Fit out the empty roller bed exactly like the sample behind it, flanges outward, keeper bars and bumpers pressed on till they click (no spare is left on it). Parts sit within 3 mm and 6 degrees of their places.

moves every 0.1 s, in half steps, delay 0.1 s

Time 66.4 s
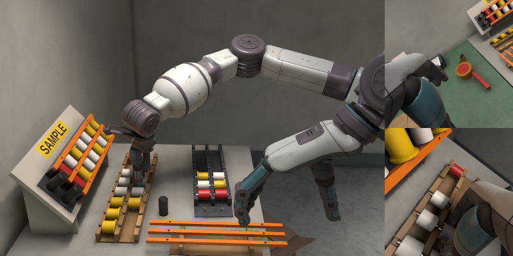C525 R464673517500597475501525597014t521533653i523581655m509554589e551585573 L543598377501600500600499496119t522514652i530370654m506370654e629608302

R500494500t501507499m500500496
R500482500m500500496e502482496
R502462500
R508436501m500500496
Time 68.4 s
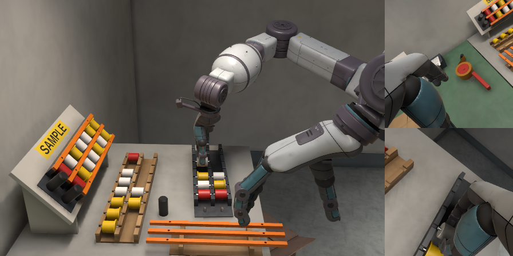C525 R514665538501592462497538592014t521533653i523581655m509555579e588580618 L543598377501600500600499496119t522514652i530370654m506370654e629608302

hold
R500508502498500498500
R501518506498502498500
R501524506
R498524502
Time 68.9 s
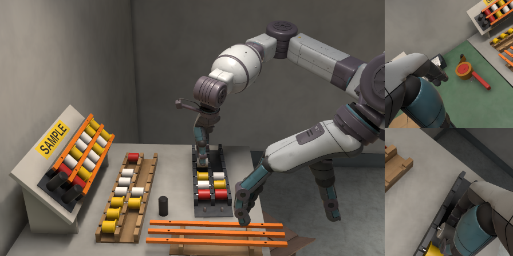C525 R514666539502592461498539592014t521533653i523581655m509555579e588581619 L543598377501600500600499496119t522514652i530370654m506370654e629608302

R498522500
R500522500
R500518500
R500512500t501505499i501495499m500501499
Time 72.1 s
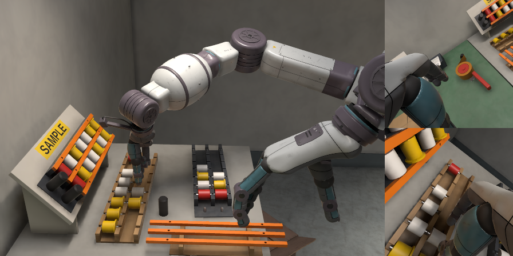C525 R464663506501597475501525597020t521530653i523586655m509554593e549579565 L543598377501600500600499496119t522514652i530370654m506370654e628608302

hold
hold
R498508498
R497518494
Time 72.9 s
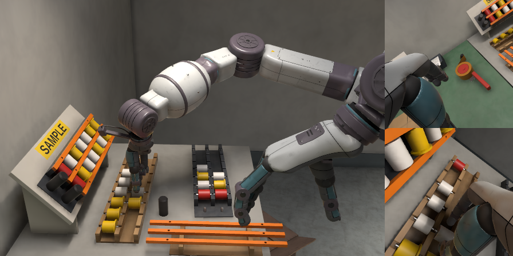C525 R464671504500597475502525597018t521531653i523585655m509554593e547584564 L544598377501600500600499496119t522514652i530370654m506370654e629608302

Rt500505500i501495500
R502504500t500501499i500498499
Rt501505499i501495499m500500498
Rt501507498i501493498m500499496
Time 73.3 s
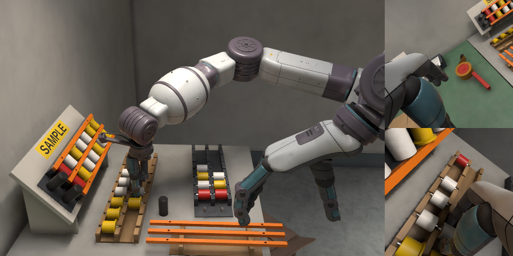C525 R464673503499597475502525597014t521533653i523582655m509554593e547585564 L544598377501600500600499496119t522514652i530370654m506370654e629608302

R500498500
R500486500m500500496e502486498
R500470500t500507499m500500496
R506444503m500500496
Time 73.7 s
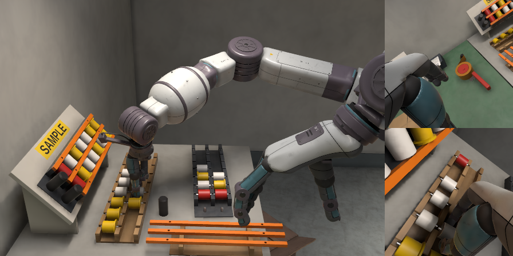C525 R464672503500597475502525597013t522534653i523582655m509553588e547584564 L543598377501600500600499496119t522514652i530370654m506370654e629608302

R519430510500498500500m500500496
R544444527498498500500e529464553
R570474542496498498500t501507498m500500496e540472578
R589494554494498499500e550484599
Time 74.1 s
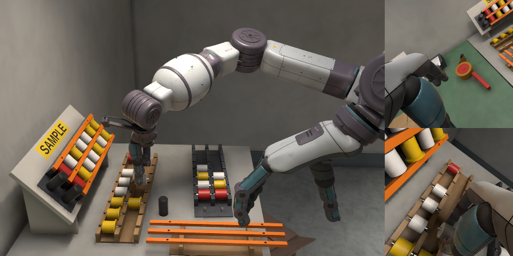C525 R468660505499597474501526597013t521534653i523582655m509554583e551578569 L543598377501600500600499496119t522514652i530370654m506370654e629608302

R595498557492498499500e557490604
R600502561492498497500m500501498e563492603
R602502560492498497500e566496599
R602500558494496497500e572500598
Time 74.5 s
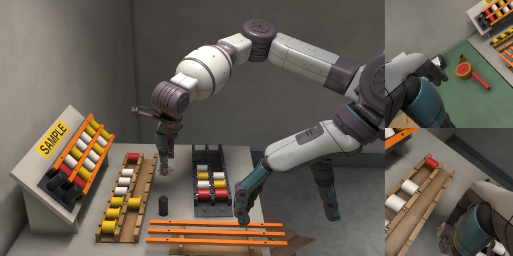C525 R489659518499595469499531595013t521534653i523582655m509554580e566574594 L543598377501600500600499496119t522514652i530370654m506370654e629608302

R602502558494496497500m500501499e573504590
R600502561494498497500
R600504561494498497500
R596510559494498499500
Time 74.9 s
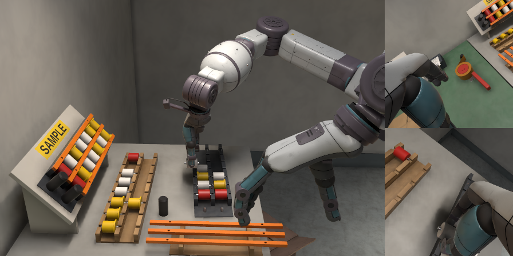C525 R510660529500594465497535594014t521534653i523582655m509555579e582576613 L543598377501600500600499496119t522514652i530370654m506370654e629608302

R587520552494498499500e579522571
R563526537496498497500
R537526520
R515518506
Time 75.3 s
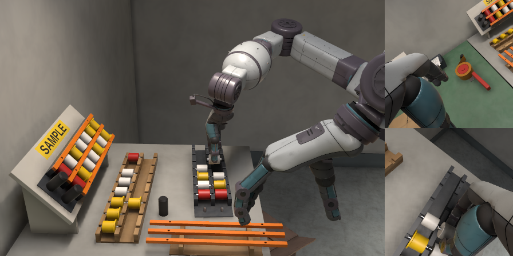C525 R526663538501592461496539592014t521534653i523582655m509555579e594581623 L544598378500600500600500496119t522514652i530370654m506370654e629608302

R502508502
R498500500500500500500
R500500502
hold
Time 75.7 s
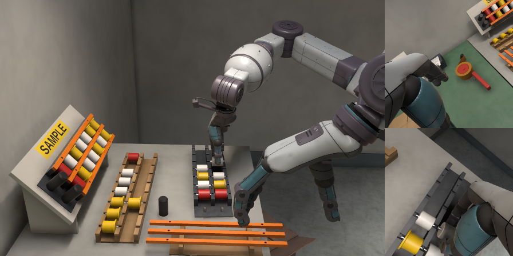C525 R527665539501592461496539592014t521534653i523582655m509555579e595581623 L543598377501600500600499496119t522514652i530370654m506370654e629608302

hold
hold
R498508500500506498500
R498518500500510496500
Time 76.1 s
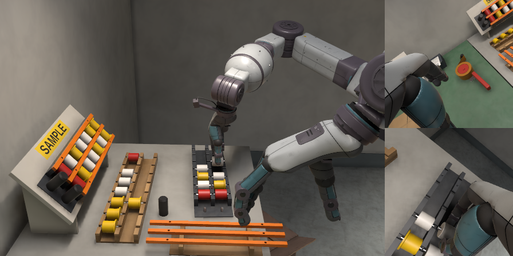C525 R527665539501592461496539592014t521534653i523582655m509555579e595581624 L543598377501600500600499496119t522514652i530370654m506370654e629608302

R498524502500508496500
R500524500
R502524500
R502522500
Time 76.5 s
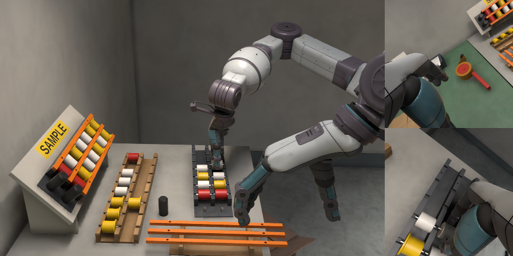C525 R527670539501592461502539592014t521534653i523582655m509555579e593584623 L543598377501600500600499496119t522514652i530370654m506370654e629608302

R500516502
R500512500t501505499i500495499e498500498
R500508500t500502500i500498500e500496500
R500504500t500499500i500501500
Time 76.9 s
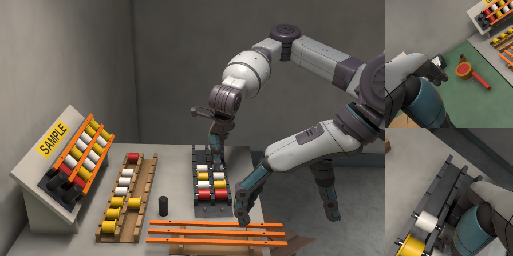C525 R527673539501592461502539592014t522534653i523582655m509555579e592584623 L543598377501600500600499496119t522514652i530370654m506370654e629608302

hold
Rt500499500i500501500
Ri500501500
Rt500498500i500503500
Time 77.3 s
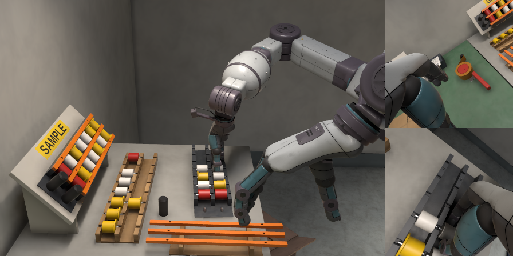C525 R527673539501592461502539592017t521532653i523583655m509555579e592584623 L543598377501600500600499496119t522514652i530370654m506370654e629608302

R500498500
R500486502i500503500
R499470506
R491444511m500499506
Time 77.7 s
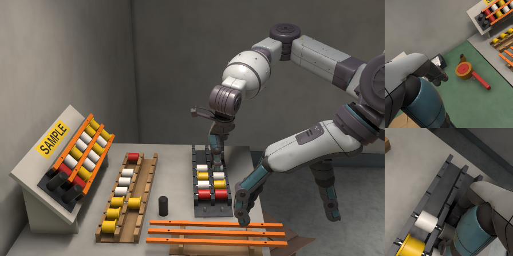C525 R527672539501592461502539592019t521531653i523586655m509555579e593584623 L543598377501600500600499496119t522514652i530370654m506370654e629608302

R479428513m500500507e510470499
R450444504502500500500t500499500m500501509
R419470494504500500500m500500507
R394494487506500499500i499500500m499499506e431484442
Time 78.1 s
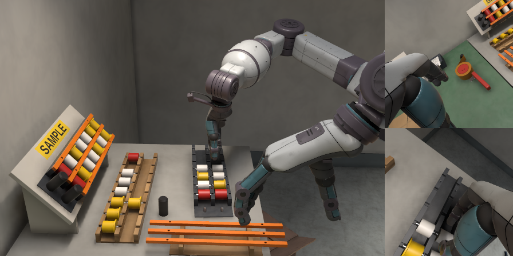C525 R520660541501592462501538592020t521530653i523586655m509555587e591579620 L544598377501600500600499496119t522514652i530370654m506370654e629608302

R383500484508500501500m499499504e426486434
R381502482508500501500e425492430
R383500482506500503500e427496426
R381498484506500503500m500500501e428498422
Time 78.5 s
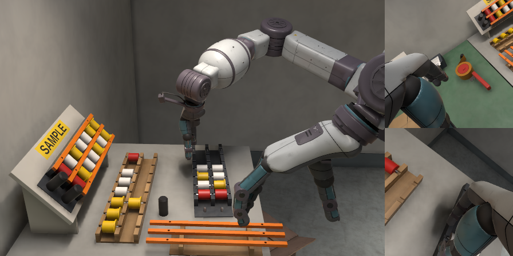C525 R499659539502594466502534594020t521530653i522587655m508554592e579577610 L543598377501600500600499496119t522514652i530370654m506370654e628609302

R381500484508500503500e432502420
R381500484508500503500e433506415
R383504482508500503500e437512413
R385510484507500505500e437518409
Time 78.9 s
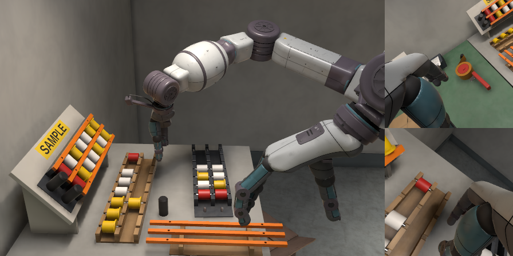C525 R472659536502596470501529596020t521530653i522587655m508554593e561578589 L543598377501600500600499496119t522514652i530370654m506370654e628609302

R396516486507500505500e443524412
R424520491e460522434
R455518493504502503500
R480510498
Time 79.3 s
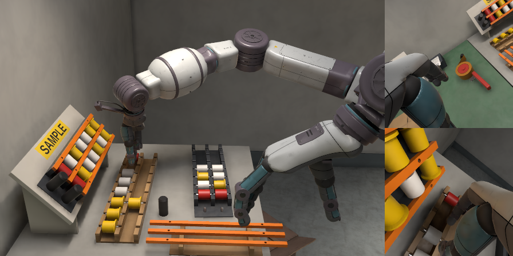C525 R454662533502596474501526596020t521530653i522587655m508554593e552582574 L543598377501600500600499496119t522514652i530370654m506370654e629608302

hold
hold
hold
R500508498
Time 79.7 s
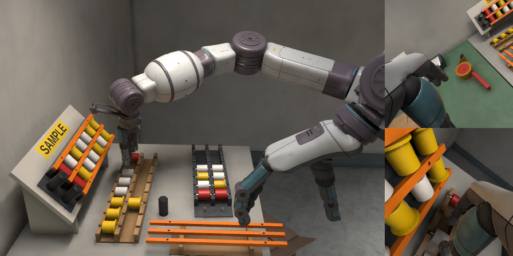C525 R452663533501597475502525597020t521530653i522587655m508554593e552583574 L544598377501600500600499496119t522514652i530370654m506370654e629608302

R500518496500500502500
R501536492
R501546490t500502500i500499500
R499542490t500505500i500496500
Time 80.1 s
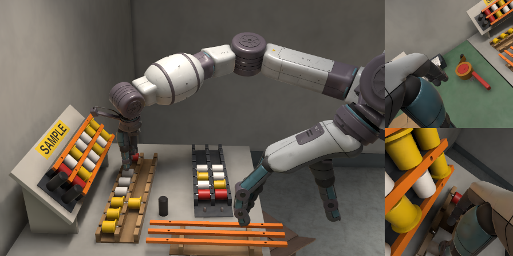C525 R452668532500597475501525597020t521530653i522587655m508554593e551586573 L544598377501600500600499496119t522514652i530370654m506370654e629608302

R499528492
Rt500504500i500495500
Rt500499500i500499500
Rt500502499i500497499m500500499
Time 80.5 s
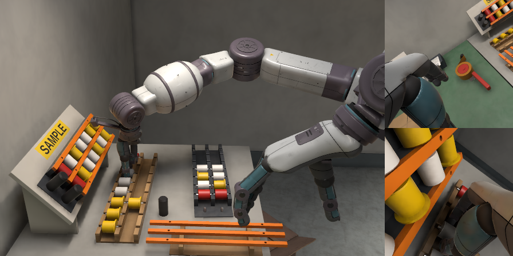C525 R452673531500597475501525597015t521534653i523584655m508554593e550588573 L543598377501600500600499496119t522514652i530370654m506370654e629608302

Rt501506498i501493498m500500496
R500498500i501494499
R500486500t501506499m500500496
R502466500m500500496e504476500
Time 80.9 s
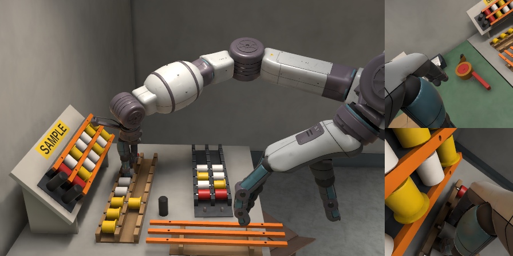C525 R452673531500597475501525597013t521534653i523582655m508554589e550587573 L543598377501600500600499496119t522514652i530370654m506370654e629608302

R510442503t501506499i501494499m500500496e513462510
R523428507498498500500m500500496e519460526
R555448522496498500500e535466560
R584474532494498499500t500507499m500500496e553474588
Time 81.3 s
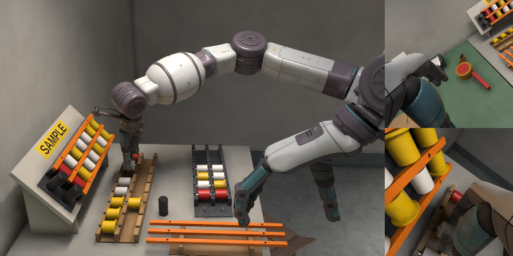C525 R455661531499597474500526597013t522534653i523582655m508554584e555580579 L543598377501600500600499496119t522514652i530370654m506370654e629608302

R606496542492498499500e565482603
R612500543492496499500m500500497e573490606
R614502543492496497500t501506499m500501498e577496602
R616502540492496497500e580504597
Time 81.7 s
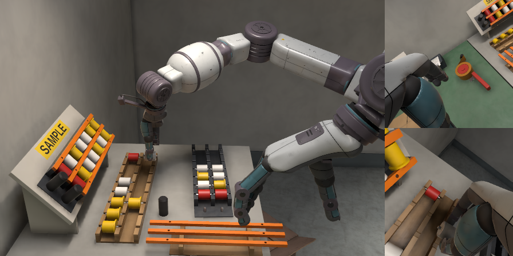C525 R477659539499595470498530595013t521535653i523582655m508554580e570577600 L543598378501600500600499496119t522514652i530370654m506370654e629608302

R616502540492496497500e583504591
R616504540492496497500e587510586
R609510539492498497500e586518580
R601520538492498497500e583520571
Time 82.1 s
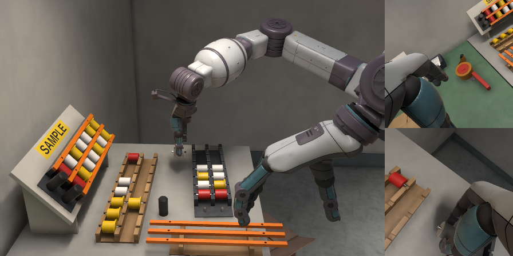C525 R500660547500594465496535593014t521535653i523582655m508555579e587579618 L543598377501600500600499496119t522514652i530370654m506370654e629608302

R574526527494498497500
R544528515496498497500
R517520506
R504510502
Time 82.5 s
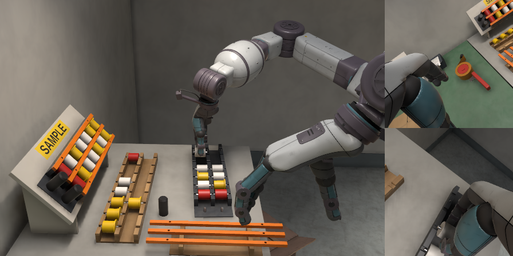C525 R514664551501592461496539592014t521535653i523582655m508555579e596582625 L544598377501600500600499496119t522514652i530370654m506370654e629608302

hold
hold
R502506500500504496500
R502514498501506494500
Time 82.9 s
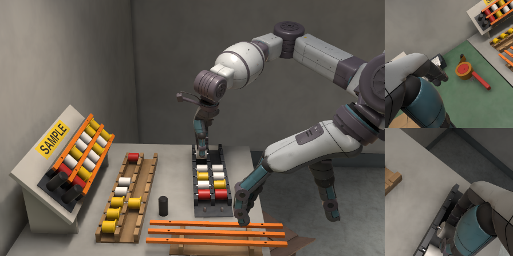C525 R514665551501592461496539592014t521535653i523582655m508555579e596583625 L543598377501600500600499496119t522514652i530370654m506370654e628608302

R500522498502506496500
R498524500
R500524502
R500522502
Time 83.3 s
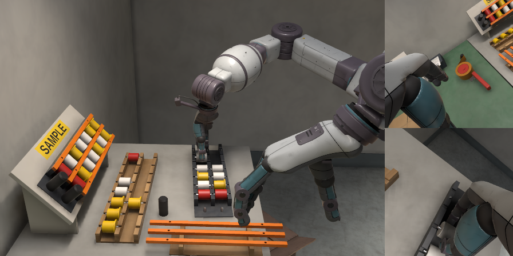C525 R514669551502592461500539592014t521535653i523582655m508555579e594584624 L543598377501600500600499496119t522514652i530370654m506370654e628608302

R500516500
R498512500t501505499i500495499
R500508500t500502500i500498500
R500506500t500499500i500501500
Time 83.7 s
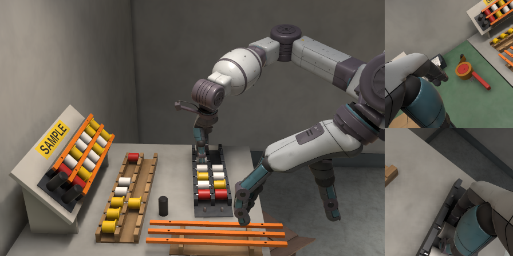C525 R514672551502592461500539592014t521535653i523582655m508555579e594585624 L543598377501600500600499496119t522514652i530370654m506370654e628608302

hold
Rt500499500i500501500
Rt500499500i500501500
Rt500497500i500503500
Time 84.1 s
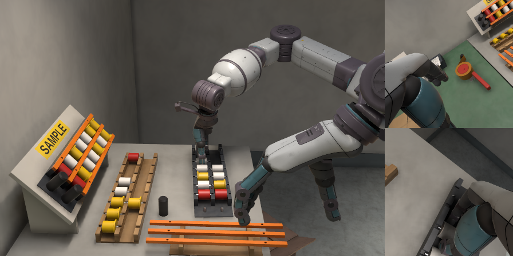C525 R514673551502592461500539592016t521533653i523584655m508555579e594586624 L543598377501600500600499496119t522514652i530370654m506370654e629608302

hold
R500498500i500503500
R500488502i500503500
R499472506e508486503
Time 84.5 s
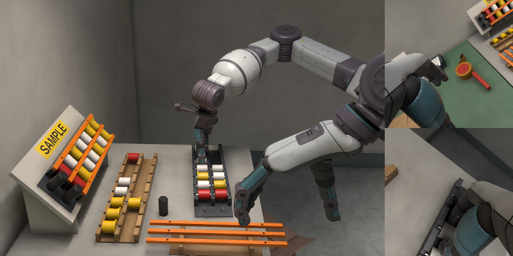C525 R514673551502592461500539592019t521531653i523586655m508555579e594586624 L543598377501600500600499496119t522514652i530370654m506370654e629608302

R497446508i500499500m500499504e512474503
R490428503i499499500m500499508
R475442477502500500500m500499509
R455468447506500499500m500500508
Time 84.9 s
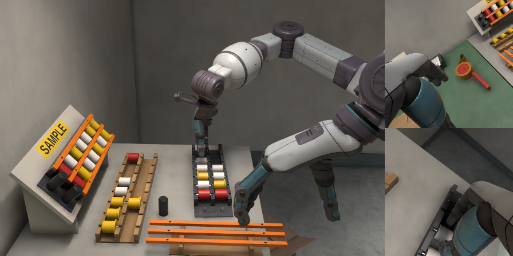C525 R513663553502592461500539592020t521530653i523587655m508554583e595582624 L543598377501600500600499496119t522514652i530370654m506370654e629608302

R441492425508500499500m500501506e417472427
R431498412508500501500m500500503
R428500408508500501500m500500502
R431500410508502501500m500500501
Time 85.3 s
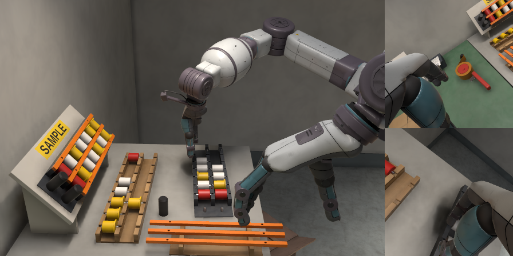C525 R502659539502594465500535594020t521530653i522587655m509554592e581576611 L543598377501600500600499496119t522514652i530370654m506370654e628608302

R433500411508502501500e422486401
R433500411508502503500
R431498410508500503500
R431500410508500501500
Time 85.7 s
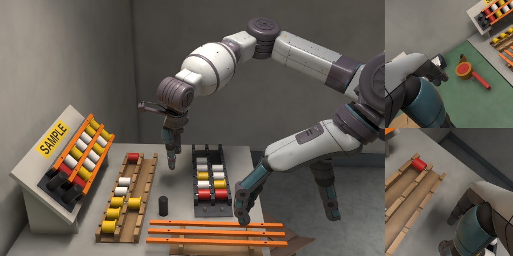C525 R488659522502596471501529596020t521530653i522587655m509554593e564574591 L543598377501600500600499496119t522514652i530370654m506370654e628609302

R431502410508500501500e442504388
R431502410508500503500e448504383
R435508413506500503500e454512389
R442516422506502503500e461518394
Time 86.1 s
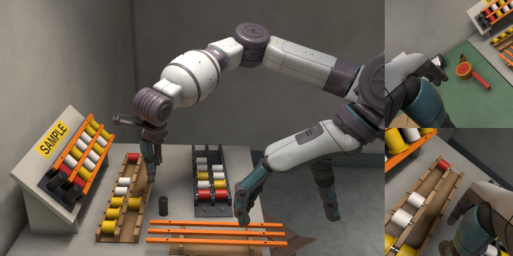C525 R473659503502597477501523597020t521530653i522587655m509554593e551576568 L543598377501600500600499496119t522514652i530370654m506370654e628609302

R457518445
R474514469
R491508491500500502500
R498502500
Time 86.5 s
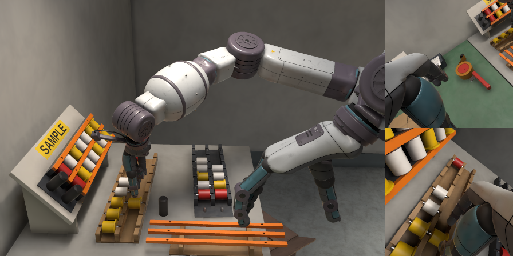C525 R464663491501598480502520598020t521530653i522587655m509554593e545580551 L543598377501600500600499496119t522514652i530370654m506370654e629608302

hold
hold
R500508498502500502500
R500518496
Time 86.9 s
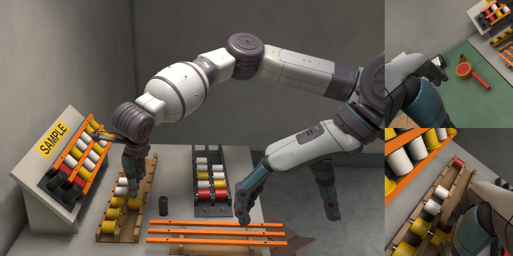C525 R464663491501598480502520598020t521530653i522587655m509554593e545580551 L543598377501600500600499496119t522514652i530370654m506370654e629608302

R499534494500500502500
R499546492t500502500i500498500
R499542492t501505500i501495500
R499526494i501495500
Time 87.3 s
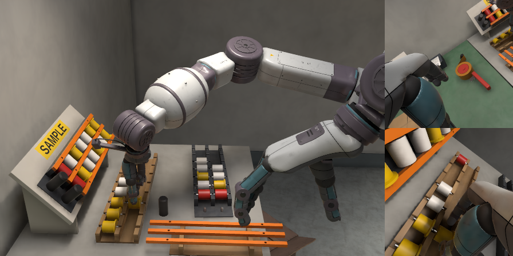C525 R464670489500598480501520598019t521531653i522586655m509554593e543584550 L543598377501600500600499496119t522514652i530370654m506370654e629608302

R500512498t500505500i500495500
Rt500500499i500499500
Rt500503499i500495499m500500499
Rt500506498i501493498m500499496
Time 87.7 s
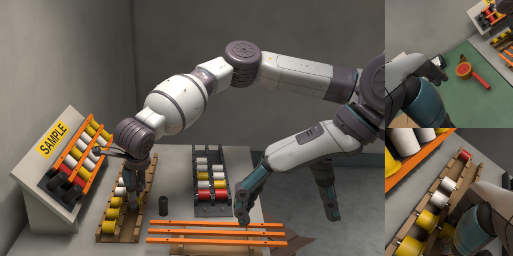C525 R463673489500598480501520598015t521533653i523583655m509554593e543585549 L544598377501600500600499496119t522514652i530370654m506370654e629608302

R500498500
R500484500t501507499m500500496
R502466502t501507499i501494499m500500496e504474500
R507442507m500500496
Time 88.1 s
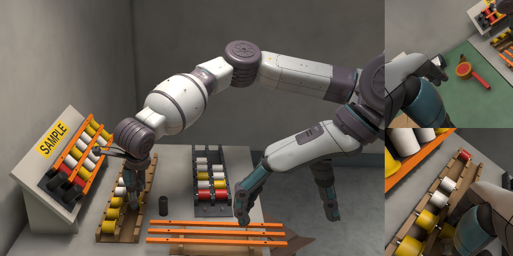C525 R463671489500598480501520598013t521534653i523582655m509554588e544583550 L543598377501600500600499496119t522514652i530370654m506370654e629608302

R518430516m500500496
R539446540496498500500
R562476563494498499500m500500496e536472598
R577494583492498499500e544478616
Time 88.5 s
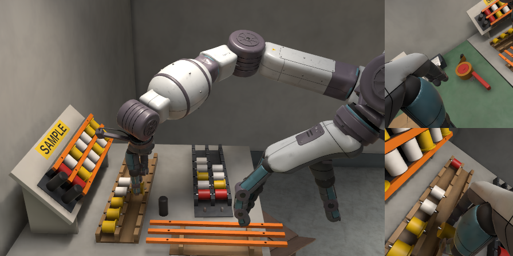C525 R469660494499598479500521598013t521534653i523582655m509554583e549576562 L543598377501600500600499496119t522514652i530370654m506370654e629608302

R583500587492498499500e553486623
R585498586492498499500m500501498e559490620
R587502586492498497500e564498617
R585500586492496497500e570500612
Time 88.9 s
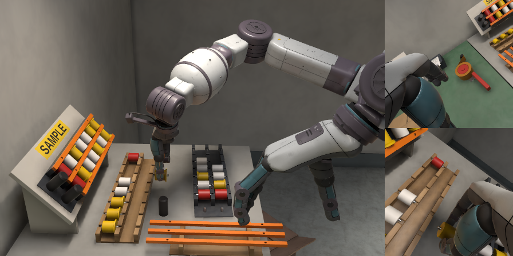C525 R486659511499596474499526596013t521534653i523582655m509554580e561573586 L543598377501600500600499496119t522514652i530370654m506370654e629608302

R585502588492496497500m500501499e578504611
R585500588492498497500e581506603
R585504588492498497500e587514600
R585502586492498499500e594518597
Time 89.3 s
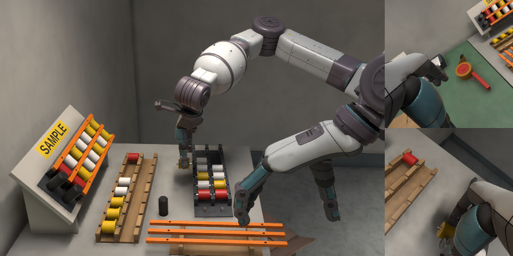C525 R503659529500595468497532595014t521534653i523582655m509555579e578575608 L543598377501600500600499496119t522514652i530370654m506370654e629608302

R585502586494498499500e600520593
R582510583494498497500
R574516576494498497500
R553526556496498497500
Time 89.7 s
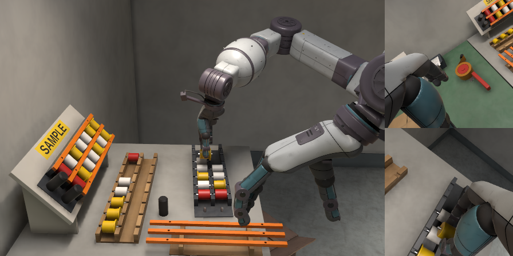C525 R521660545500593463496537593014t521534653i523582655m509555579e599581626 L544598377501600500600499496119t522514652i530370654m506370654e629608302

R530526533498498498500
R512520513
hold
hold
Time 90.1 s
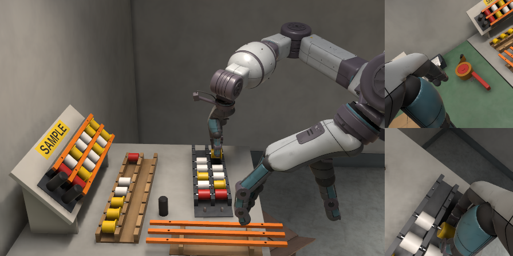C525 R527665551501592461495539592014t521534653i523582655m509555579e604584630 L543598377501600500600499496119t522514652i530370654m506370654e629608302

hold
R500504502500504498500
R498510504500508496500
R498520502
